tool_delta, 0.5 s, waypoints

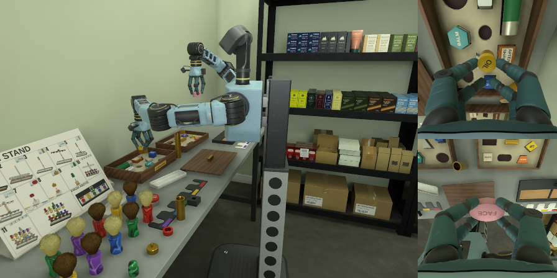R -68 202 1497, 0 100 0, 40 0 92, 25, tips 19 -20 130, 19 21 130, -19 24 131, -19 -25 131. L -335 444 1306, 1 100 0, -91 0 41, 24, tips 18 19 131, 19 -21 131, -19 -9 128, -19 11 128. Base. Camera 553, 0 30 95, 100 1 0

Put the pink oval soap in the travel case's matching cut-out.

R501502500500500500486t499507498i500487496m500485495r500516495 L498500500500500500486t500496499i500505499m500494501r500506501 B499531511
